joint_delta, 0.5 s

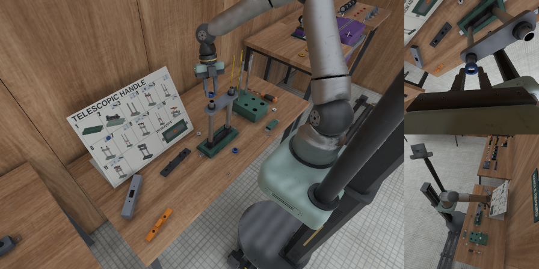R joints 36 40 52 105 -16 67 52, 470 62 1022, -33 19 -93, -50 -87 0, 27. Torso joints 584. Base. Camera -45 653 1633, 46 -49 -74, -72 -69 0

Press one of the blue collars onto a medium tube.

R492504491533496461509473 B500500500
